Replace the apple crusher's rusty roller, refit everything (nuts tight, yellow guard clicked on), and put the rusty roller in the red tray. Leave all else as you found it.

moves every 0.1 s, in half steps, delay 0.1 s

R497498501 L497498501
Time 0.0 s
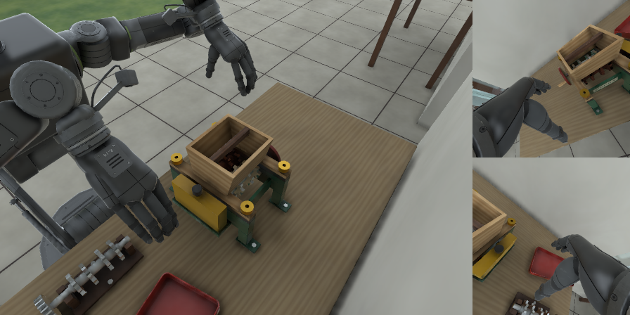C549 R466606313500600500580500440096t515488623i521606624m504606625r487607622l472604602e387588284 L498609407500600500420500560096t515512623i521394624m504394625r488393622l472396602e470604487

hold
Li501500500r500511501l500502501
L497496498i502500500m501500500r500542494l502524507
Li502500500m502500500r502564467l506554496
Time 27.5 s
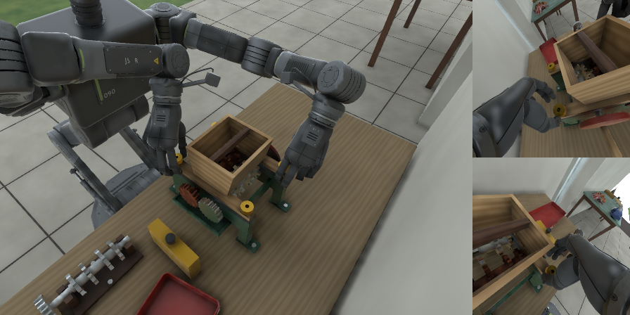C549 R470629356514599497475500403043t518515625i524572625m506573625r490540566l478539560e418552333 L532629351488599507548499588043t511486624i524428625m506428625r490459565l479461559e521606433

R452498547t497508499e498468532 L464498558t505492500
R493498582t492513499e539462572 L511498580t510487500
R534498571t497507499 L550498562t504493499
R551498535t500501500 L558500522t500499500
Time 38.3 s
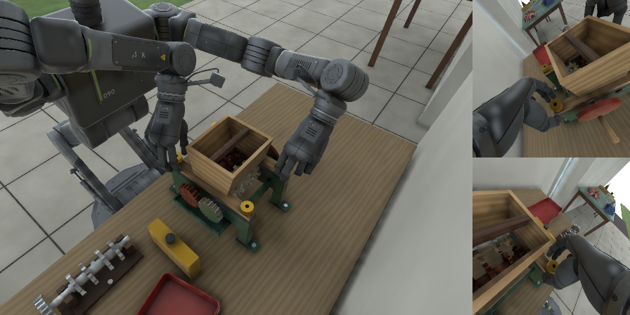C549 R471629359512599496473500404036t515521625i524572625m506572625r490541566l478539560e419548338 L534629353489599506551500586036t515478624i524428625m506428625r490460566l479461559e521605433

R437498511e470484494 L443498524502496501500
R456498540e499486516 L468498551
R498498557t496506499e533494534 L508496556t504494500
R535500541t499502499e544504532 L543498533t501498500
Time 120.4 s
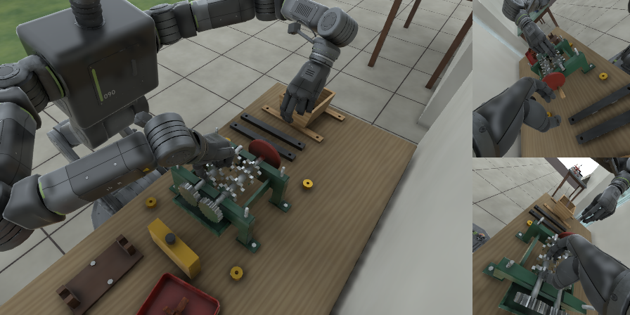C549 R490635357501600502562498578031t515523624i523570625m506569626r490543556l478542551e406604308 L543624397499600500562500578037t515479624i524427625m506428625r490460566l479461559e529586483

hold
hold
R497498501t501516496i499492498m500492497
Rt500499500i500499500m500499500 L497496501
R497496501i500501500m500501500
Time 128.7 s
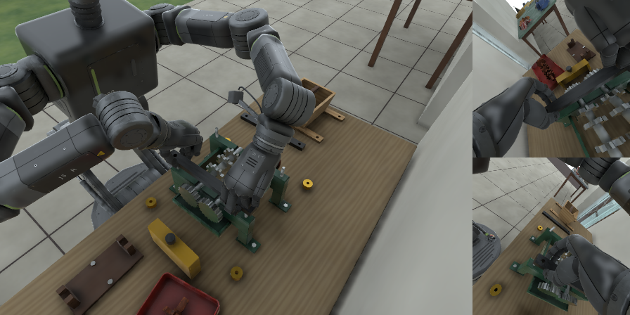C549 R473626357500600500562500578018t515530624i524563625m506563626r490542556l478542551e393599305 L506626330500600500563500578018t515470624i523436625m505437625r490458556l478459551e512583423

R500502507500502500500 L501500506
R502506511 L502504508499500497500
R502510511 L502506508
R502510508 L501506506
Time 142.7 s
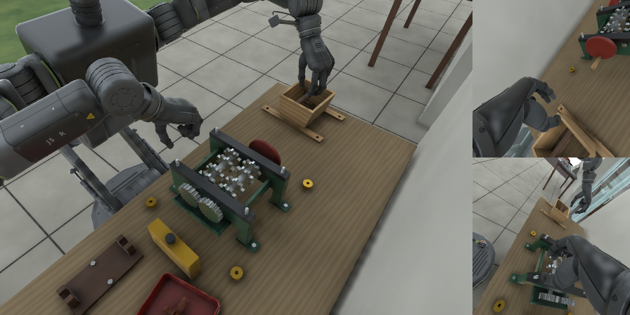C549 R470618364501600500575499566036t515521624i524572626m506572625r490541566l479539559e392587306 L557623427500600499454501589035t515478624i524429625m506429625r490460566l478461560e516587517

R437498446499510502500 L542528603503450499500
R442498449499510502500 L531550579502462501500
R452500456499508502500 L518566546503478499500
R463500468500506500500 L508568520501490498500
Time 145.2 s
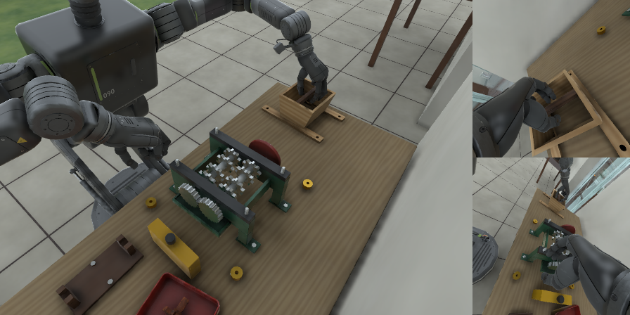C549 R456618350500600500581500559036t515521624i524572626m506572625r490541566l479539559e369592305 L566647447500600501427500568030t515476624i524431626m506431625r490460566l478461560e507600530

Lt500496500i500506500m501505500
Lt500496500i500505500
Lt500496500i500506500m500505500
Lt500496500i500506500m500505500
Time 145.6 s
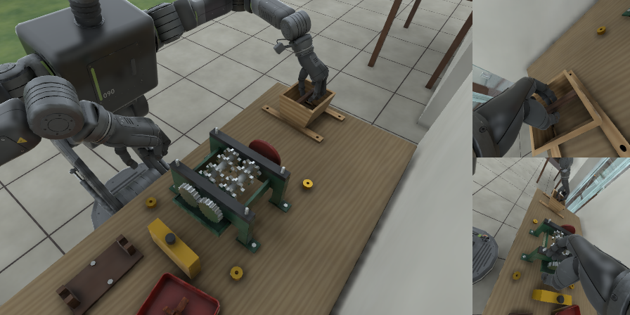C549 R456618350500600500581500559036t515521624i524572626m506572625r490541566l479539559e369592305 L566647447500600501427500568020t515471624i524437626m507436625r490460566l478461560e507600530

Lt500496500i500506500m500505500
Lt500496500i500502500m500505500
Lt500501500m500505500
Lt500496499i499505499m500501499
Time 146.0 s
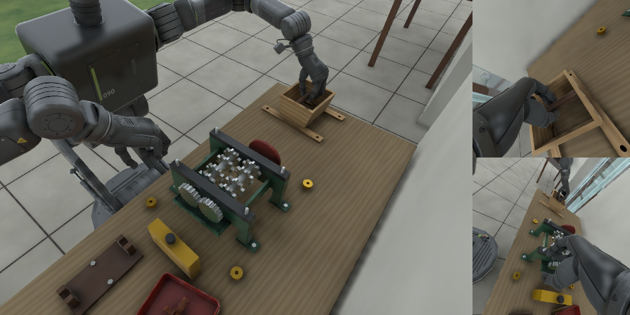C549 R456618350500600500581500559036t515521624i524572626m506572625r490541566l479539559e369592305 L566647447500600501427500568012t515468625i525441626m507441626r490460566l478461560e507600530

Lt501489496i498508497m499504497r500500498l501499498
Lt502481494i498511496m499506496r500500497
Lt502481494m499508497l501499497
L497490501t502482494i498511496r500500497
L497476501m500507497r500500497l501500498
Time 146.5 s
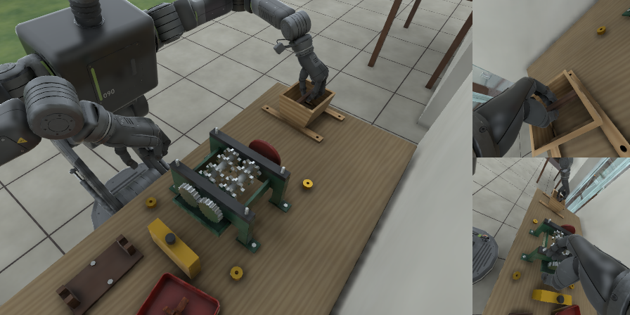C549 R456618350500600500581500559036t515521624i524572626m506572625r490541566l479539559e369592305 L566647447500600501427500568009t515466624i525443626m506442625r490460563l479460557e507600530

L492456494l500500498
L484436484r500500497l500500498
L477412473
L471390464m499508496r500499497l500499498e516464477
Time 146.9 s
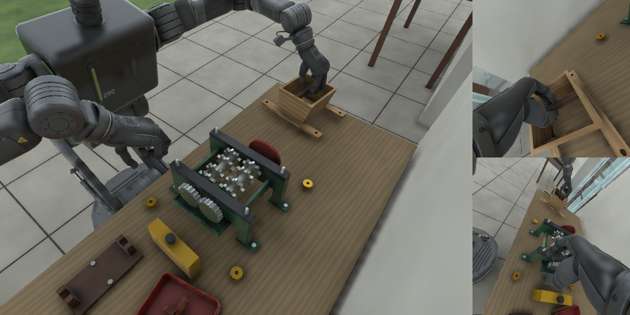C549 R456618350500600500581500559036t515521624i524572626m506572625r490541566l479539559e369592305 L564639445500600501427500568009t515467624i525443626m507442625r490460560l479460554e507599530

L466378458e519452472
L462376456e518442469
L457390452r500499498l500499498
L452404442500498500500
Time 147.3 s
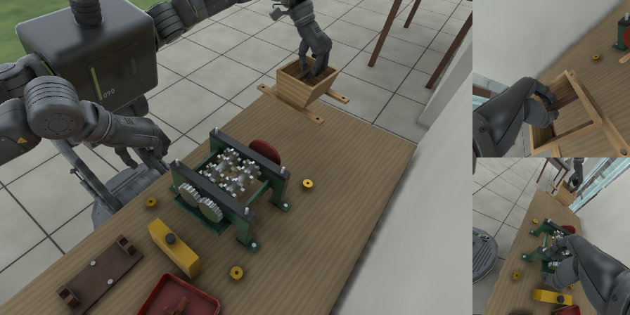C549 R456618350500600500581500559036t515521624i524572626m506572625r490541566l479539559e369592305 L558617437501600500427500568009t515467624i525443626m506442625r490459558l478459553e511591525

L444426429
L435448418500498500500r500499499
L428470406500498500500e519438436
L422484397e518436423
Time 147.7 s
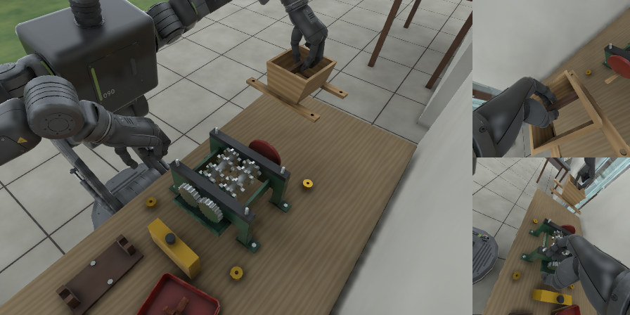C549 R456618350500600500581500559036t515521624i524572626m506572625r490541566l479539559e369592305 L546604420500600501426500567009t515467624i525443626m506442625r490458556l478458551e516576512

L422492394500498500500e515436416
L420496393499496502500e512440407
L420496393e506440398
L417496394e499444393
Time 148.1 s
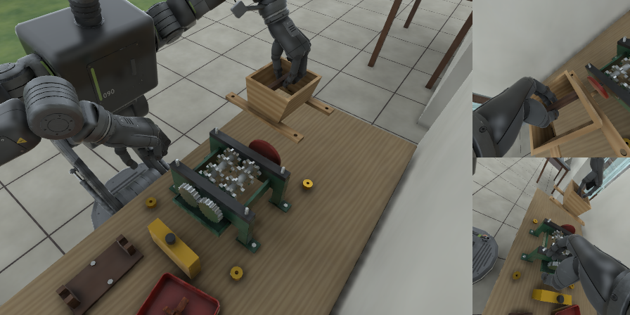C549 R456618350500600500581500559036t515521624i524572626m506572625r490541566l479539559e369592305 L533604402500600501425500566009t515467624i525443626m506442625r490458556l478458551e518567499

L419494395500498500500e493448385
L420496393500496500500e486454380
L420496393e479460377
L420496393498496499500e469466378
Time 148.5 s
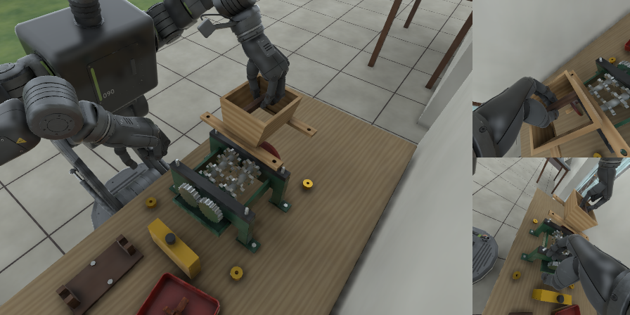C549 R455618350500600500581500559036t515521624i524572626m506572625r490541566l479539559e369592305 L515604378500600501423499564009t515467624i525443626m506442625r490458556l478458551e516555471

L424498401e464474385
L434502412e464484399
L450510438e474494424
L470524466e486504452
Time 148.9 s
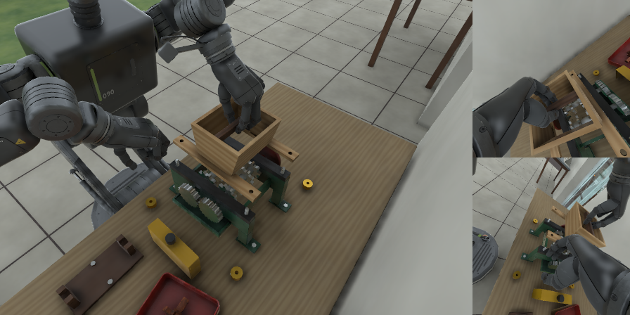C549 R455618349500600500581500559036t515521624i524572626m506572625r490541566l479539559e369592305 L503604361500600501422500563009t515467624i525443626m506442625r490458556l478458551e511551454

L489526488
L498516499
hold
L499496504500498500500
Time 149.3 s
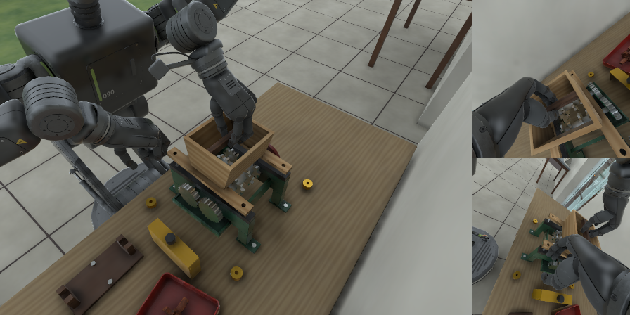C549 R455618349500600500581500559036t515521624i524572626m506572625r490541566l479539559e369592305 L501609358500600500422500563009t515467624i525443626m506442625r490458556l478458551e509552448

hold
hold
hold
hold
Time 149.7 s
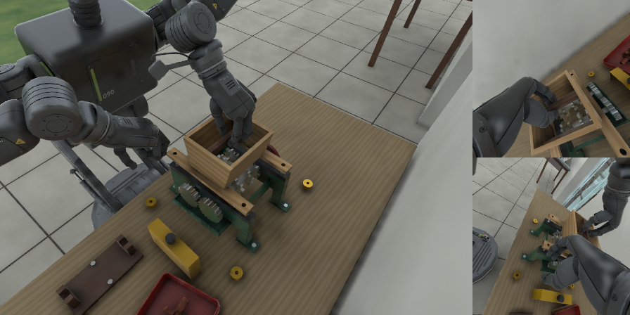C549 R455618349501600500581500559036t515521624i524572626m506572625r490541566l479539559e369592305 L501609358500600501422500563009t515467624i525443626m506442625r490458556l478458551e509552448

L501496506
L501496506
L501496506
hold
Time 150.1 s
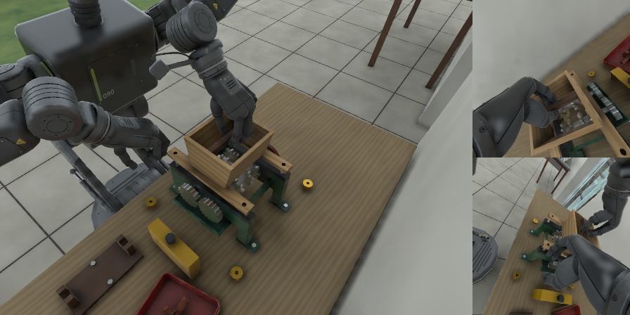C549 R455618349501600500581500559036t515521624i524572626m506572625r490541566l479539559e369592305 L501609358500600501422500563009t515467624i525443626m506442625r490458556l478458551e509552448

hold
hold
L502500501498496499500
L502504501499494497500
L500508500
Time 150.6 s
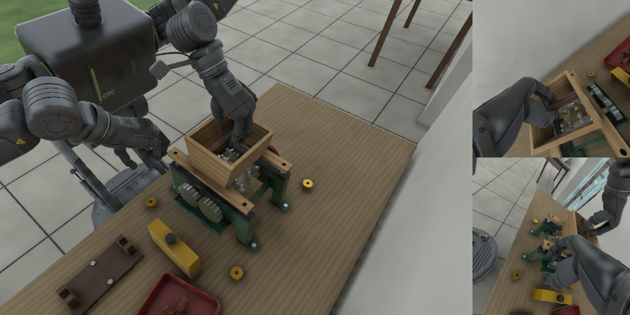C549 R455618349501600500581500559036t515521624i524572626m506572625r490541566l479539559e369592305 L501609358500600500421500562009t515467624i525443626m506442625r490458556l478458551e509552448

L499508502
L499508502
L499508504
hold
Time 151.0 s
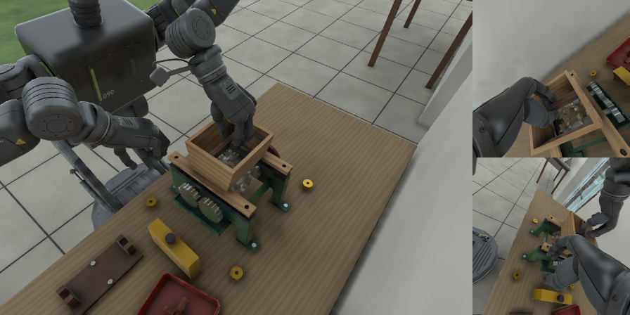C549 R455618349501600500581500559036t515521624i524572626m506572625r490541566l479539559e369592305 L501611358502600501420501560009t515467624i525443626m506442625r490458556l478458551e509552447

hold
hold
L499504502
L499510502
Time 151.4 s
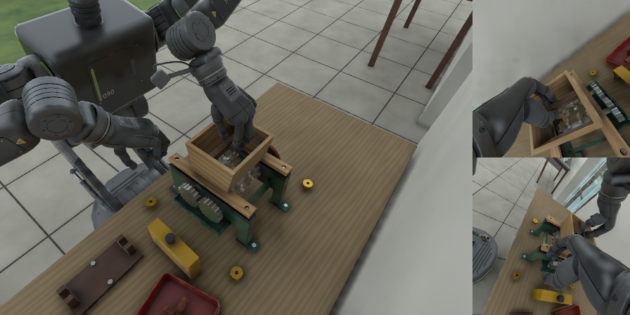C549 R455618349501600500581500559036t515521624i524572626m506572625r490541566l479539559e369592305 L501613358502600501420501560009t515467624i525443626m506442625r490458556l478458551e509553447

L499514502
L501508503
L499502504
L499498504
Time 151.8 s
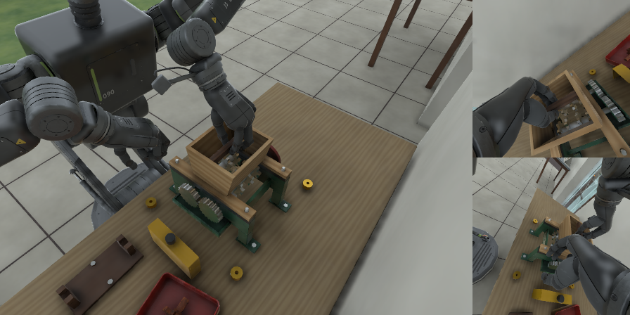C549 R455618349501600500581500559036t515521624i524572626m506572625r490541566l479539559e369592305 L501615358502600501420501560009t515467624i525443626m506442625r490458556l478458551e510554446

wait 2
Rt500499500i500501500m500501500 Lt501491497i498505498m500504498
R501496503 Lt500499500i500500501m500501500
Lt500501500i500499500m500499500
Lt500501500i500499500m500498500
Lt500502500i500498499m500498500
R498498503500502500500 L501494503t500502500i500497500m500497500
R497506505500506500500 L501474503t500508500i500489500m500492500r500500503l501502502
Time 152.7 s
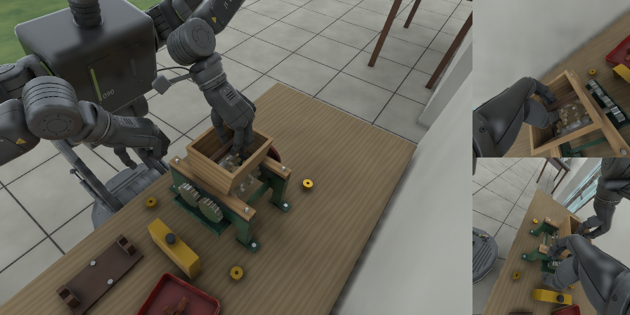C549 R455618349500600500581500559038t515520624i524573626m506573625r490541566l479539559e369592305 L501615358502600501420501560014t514469624i524441626m506440625r490458556l478458551e510554446

R494514506500512500500e486498503 L507450504500502500500t501511500i500486500m500488500r500501504l501502503
R491522506502516501500e479500503 L532444510500518500500t501509500r500503504l501502506
R488526507500520500500 L565454515499538502500i499495499m500494500r500501505l500500504
R487532508500524500500 L601476522499556502500t500501500l500500503e555546576
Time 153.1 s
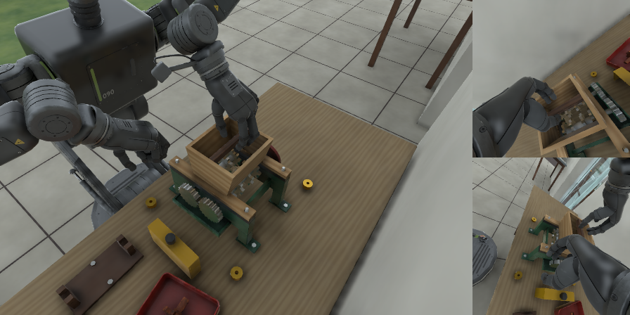C549 R454620350500600500585500553038t515520624i524573626m506573625r490541566l479539559e367592305 L503608358502600501423501564035t515479624i524428626m506429625r490459560l479460554e510552449

R489536509500528500500 L623490525499568502500r500500504l500500502
R486540507500528500500 L629496526499572502500r500500502l500501502
R484544506500528500500 L626498524499572502500r500500502l500500502
R484546506500526500500 L620506523498568499500r500500502e541592511
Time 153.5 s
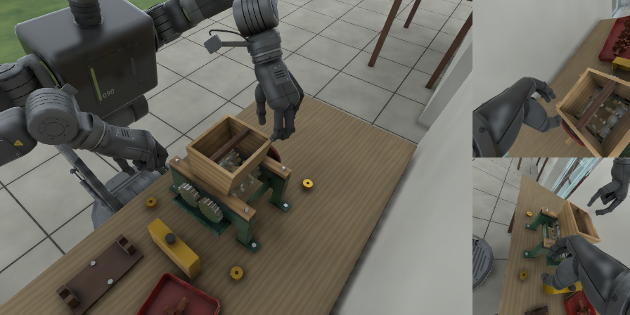C549 R452629351500600500593500536038t515520624i524573626m506573625r490541566l479539559e361594306 L528605363500600500461500592038t515480624i523427625m506427625r490460565l478461558e523568464

R488546507500522500500 L611518521498564499500e528582490
R489548505500516500500 L596536521500556500500
R492548504500512500500 L580548517498548499500
R492550504500508500500 L556570513498536499500
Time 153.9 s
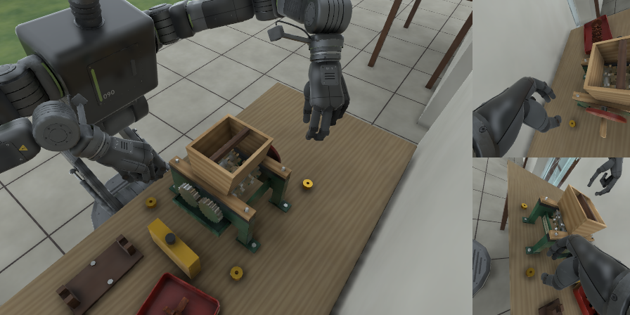C549 R450638352500600501597500522038t515520624i524573626m506573625r490541566l479539559e358598306 L549610367499600500500500600038t515480624i523427625m506427625r490460566l478461559e528582461

R496550502500506500500 L541590511498526499500
R499548502 L523608506501514498500e509552494
R499546502 L511620502
R499538502 L501626503
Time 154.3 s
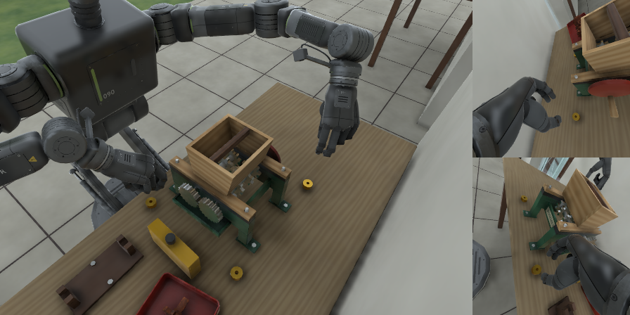C549 R449647352500600501598500519038t515520624i524573626m506573625r490541566l479539559e358601306 L556625368499600500515500599038t515480624i523427625m506427625r490460566l478461559e529590460

R498534503 L499628504
R499526502 L499610502e502552504
R499522502 L499586502e500538500
R499512502 L499550502
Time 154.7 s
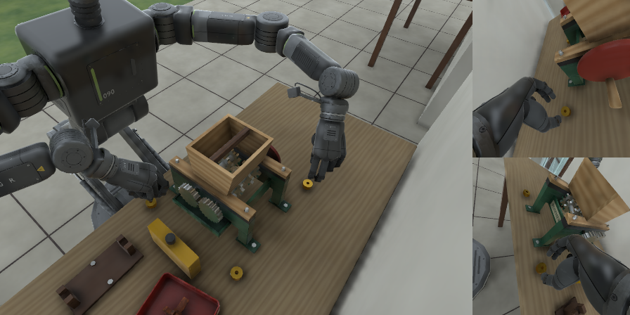C549 R449654352500600501598500519038t515520624i524573626m506573625r490541566l479539559e358603306 L557650368499600500515500599038t515480624i523427625m506427625r490460566l478461559e530602461

R499504502
hold
hold
hold
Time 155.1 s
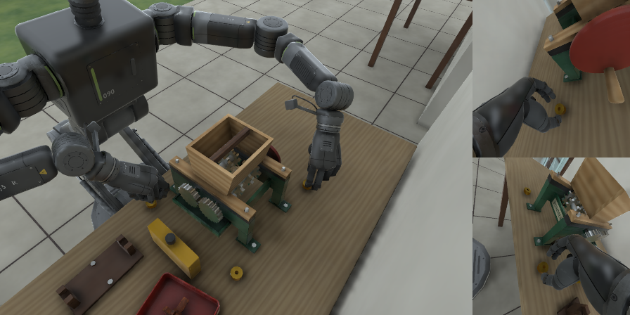C549 R449656352500600501598500519038t515520624i524573626m506573625r490541566l479539559e358604306 L557656368500600500515500599038t515480624i523427625m506427625r490460566l478461559e530604462

hold
L497498501
R502498501 L496498499
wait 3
R496510502 L499510502
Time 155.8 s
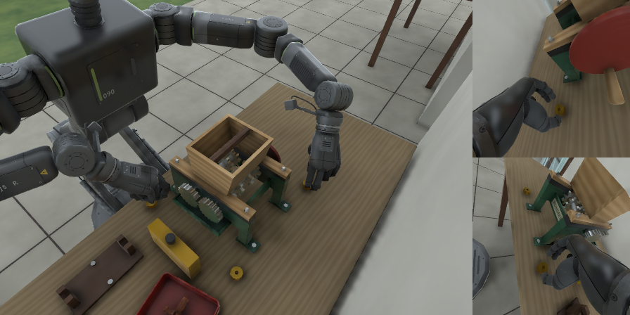C549 R449656352500600501598500519038t515520624i524573626m506573625r490541566l479539559e358604306 L556656368500600500515500599038t515480624i523427625m506427625r490460566l478461559e530605461

R494524501 L499522502500502500500
R496530499 L499528502
R498526499 L500524500
R499520502e503502499 L500522500
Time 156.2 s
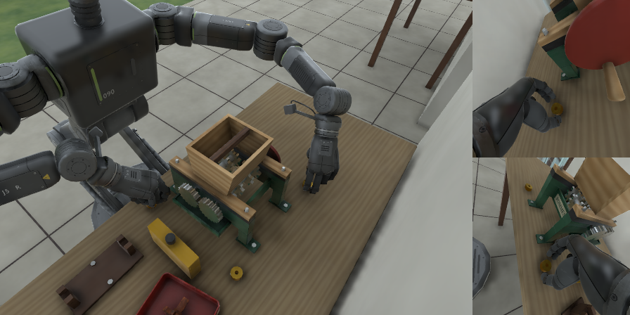C549 R449661352500600501598500519038t515520624i524573626m506573625r490541566l479539559e358606306 L556661368499600500516500599038t515480624i523427625m506427625r490460566l478461559e530607461

R499520504 L499520502
R499512502 L499510502498500499500
hold
L499498502
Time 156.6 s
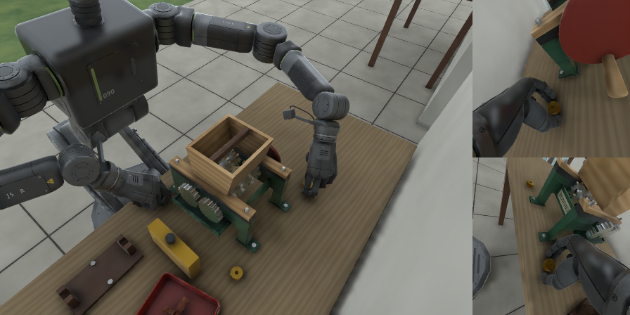C549 R449664352500600501598500519038t515520624i524573626m506573625r490541566l479539559e358606306 L556664368500600500516500599038t515480624i523427625m506427625r490460566l478461559e530609461

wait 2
Rt500506500i500494500m500494500 Lt500494500i500504500m500505500
Rt500512500i500488500m500489500 Lt500488500i500510500m500511500
Rt500512500i500487500m500488500 Lt500488500i500511500m500512500
Rt500512500m500489500 Lt500488500i500511500m500512500
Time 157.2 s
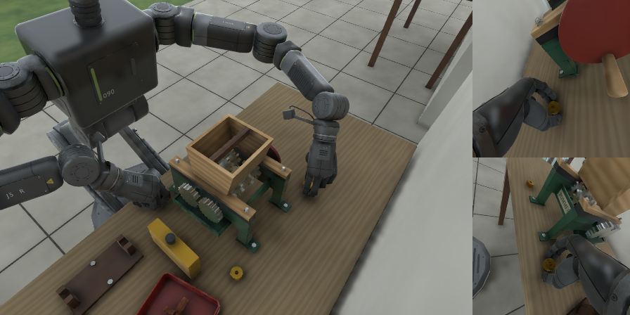C549 R449664352500600501598500519028t515525625i524568626m506568626r490541566l479539559e358606306 L556664368500600500516500599029t515475625i523431625m506432625r490460566l478461559e530609461

Rt500503499i500497499m500498499 Lt500499499i500499500m500501499
Rt501512496i499494498m500496497r500500498l500500498 Lt501491497i499502499m500503498r500500498l501500499
Rt502520492i498491496m499492495r500500497 Lt502482493i499506497m500506495r500500497l501500497
Rt503523492i498489496m499491495l501500497 Lt502478492i499510496m499510495
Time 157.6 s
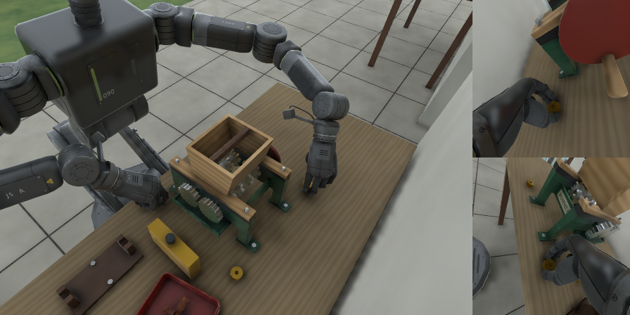C549 R449664352500600501598500519021t515528625i524564626m507564626r490541566l479539559e358606306 L556664368500600500516500599022t515472625i524435626m506436626r490460566l478461559e530609461

R501482503t503523493i498487496m499489496r500500497l501501497 L499486502t502480493i499510497r500500497
R501454503t502522493r500500497 L499468502t502480493i498512497m499511496r500500497l500500498
R499418502l500500498 L499442502l500500498
R499386502r500500497l500500498 L499422502r500500497l500499498e502460501
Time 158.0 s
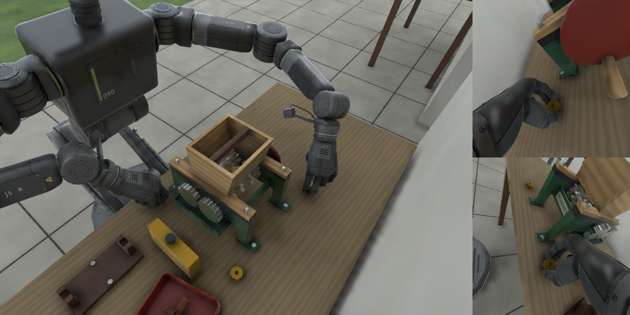C549 R449661352500600501598500519019t515530624i524564626m506563625r490541562l479540555e358605306 L556662368500600500516500599019t515469624i524435625m506437625r490460562l479460556e530608461

R501370503499502502500 L499408502m500510496r500500497l501499498e501452498
R502368504499506502500r500501497l500501498 L499398502e500450493
R508382506500518500500 L499396502r500499497l500499498e497454493
R514400507500534500500 L497394501e495452489
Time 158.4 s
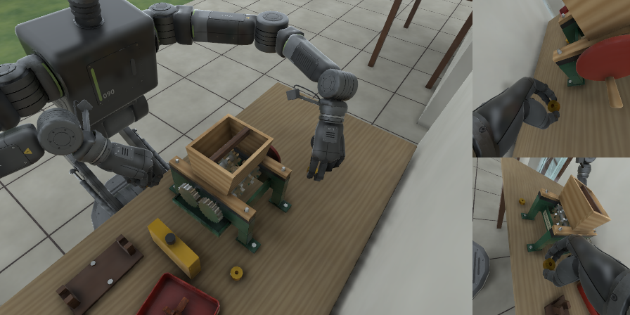C549 R449638352500600500598500517019t515530624i525563626m506563625r490541559l479540553e359597306 L556646368500600500516500599019t515469624i524435625m506437625r491460559l479459553e530600461

R521426512500552500500r500501498l500501499 L491402499
R529446515500568500500e588436499 L481414492r499499499l500499499
R535468519500584500500e613424508 L465434484500498500500
R542484521500598500500 L449452475
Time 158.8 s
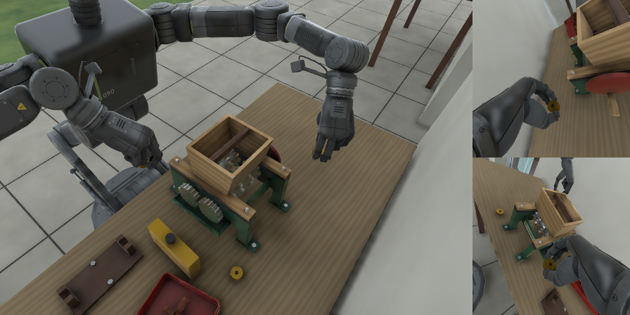C549 R453623354500600500599500486019t515530624i525563626m506563625r490542557l478541552e369586305 L555627367500600500516500599019t515469624i524435625m506437625r490459557l479458552e529591460

R548494522500608500500 L432470469500496500500t501480493r500498499l500500499
R549498523500612500500e665418563 L420486461
R547502524499610502500e641396587 L420498461500496500500e495484482
R542504523497606501500e610380610 L434508470
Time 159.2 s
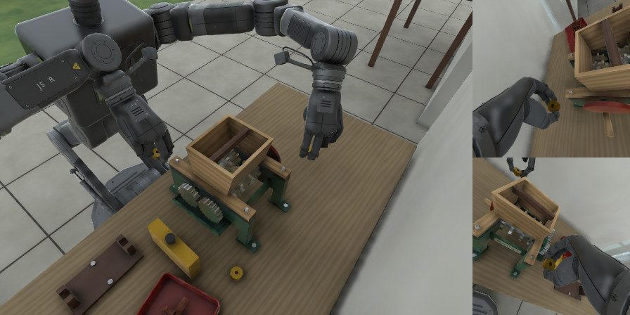C549 R462621358500600502567501426019t515530624i525563626m506563625r490542556l478541551e398571312 L543621361500600500514500599019t515469624i524435625m506437625r490457556l478458551e528587458

R532510517497584501500e576402602 L453514480
R519524511498554499500e551448568 L471524490
R509528504500526500500e530486530 L486524493
R503518499 L493514496
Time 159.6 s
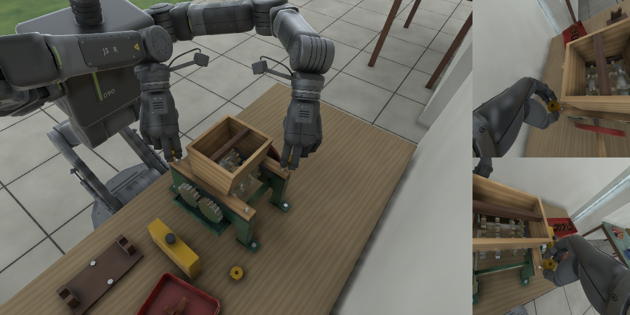C549 R469623361500600500517500401019t515530624i525563626m506563625r490542556l478541551e414553330 L533624356500600500513500599019t515469624i524435625m506437625r490457556l478458551e528586456

R498504499
hold
hold
Rt503522493i497486496r500501499l500501499
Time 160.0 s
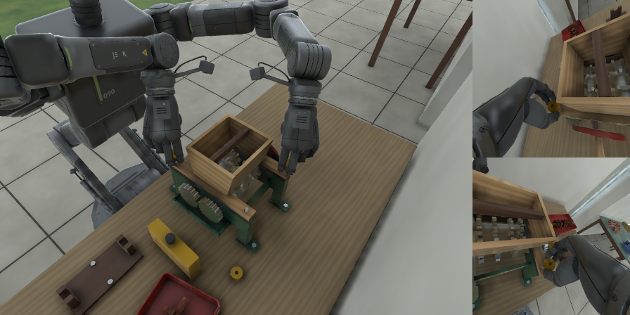C549 R469626361500600500513500401019t515530624i525563626m506563625r490542556l478541551e416553331 L533626356500600500513500599019t515469624i524435625m506437625r490457556l478458551e528586456

hold
R499502502 L499500502
R499508502 L499506504
R499512502 L499510504
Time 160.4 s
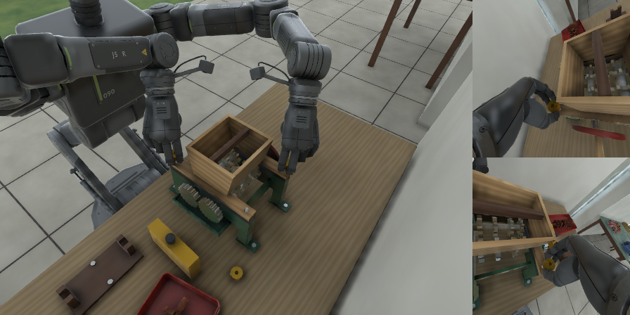C549 R469626361500600500513500401019t515529624i524563626m506563625r490543556l478542551e416553331 L533626356500600500513500599019t515469624i524435625m506437625r490457556l478458551e528586456

R499510502 L499510504
R498506499498510499500 L499506502500508500500
R497504501500524500500 L498502499500522500500
R499500502500542500500e520486528 L498502499500540500500
